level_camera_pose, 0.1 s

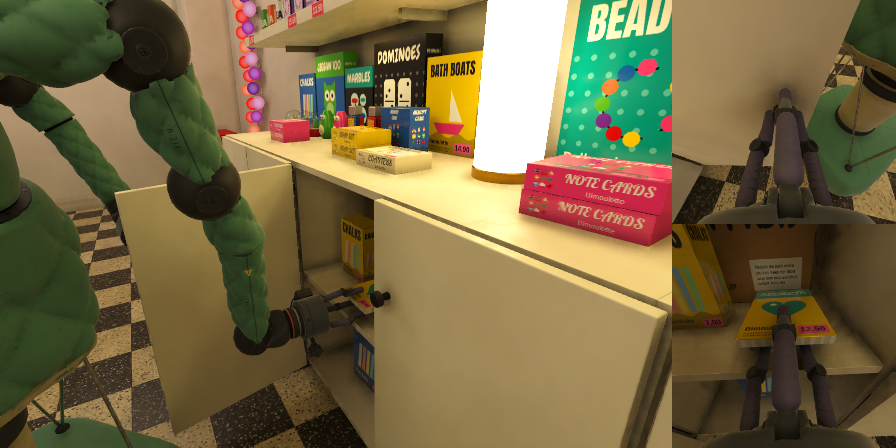R 34 454 737, 89 0 46, 40 -50 -77, 43. L -426 335 764, 60 27 -76, -60 -47 -64, 27. Camera 490, -1 34 94, 100 4 0
R509613434589500546540450423043 L393584441560527424440453436027

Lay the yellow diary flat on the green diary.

R507613434 L393584440559528424440452436000
